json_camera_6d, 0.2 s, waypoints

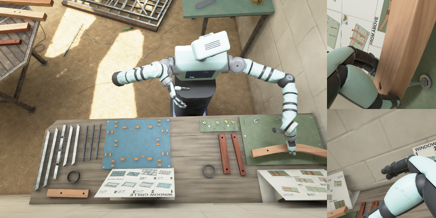R 121 -60 944, 93 31 20, -24 91 -33, 81, tips 13 -10 103, 18 89 104, 3 90 105. L 794 242 1124, 56 29 78, -1 -93 36, 39, tips 13 -13 104, 20 -64 105, 4 -64 105. Base. Camera 2136, -5 -36 -93
{"right": {"position": [0.121, -0.060, 0.944], "rotation": [0.289, -0.257, -0.922, -0.237, 0.914, -0.329], "gripper": 0.081, "thumb": [0.013, -0.010, 0.103], "index": [0.018, 0.089, 0.104], "middle": [0.003, 0.090, 0.105]}, "left": {"position": [0.794, 0.242, 1.124], "rotation": [-0.831, 0.208, 0.516, -0.012, -0.934, 0.358], "gripper": 0.039, "thumb": [0.013, -0.013, 0.104], "index": [0.020, -0.064, 0.105], "middle": [0.004, -0.064, 0.105]}, "base": [0.000, 0.000, 0.000]}

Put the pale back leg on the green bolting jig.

{"right": {"position": [0.120, -0.061, 0.944], "rotation": [0.287, -0.258, -0.923, -0.237, 0.914, -0.329], "gripper": 0.081, "thumb": [0.013, -0.010, 0.103], "index": [0.018, 0.089, 0.104], "middle": [0.003, 0.090, 0.105]}, "left": {"position": [0.802, 0.245, 1.125], "rotation": [-0.817, 0.213, 0.536, -0.011, -0.935, 0.355], "gripper": 0.024, "thumb": [0.016, -0.049, 0.092], "index": [0.018, -0.045, 0.100], "middle": [0.004, -0.044, 0.098]}, "base": [0.000, 0.000, 0.000]}
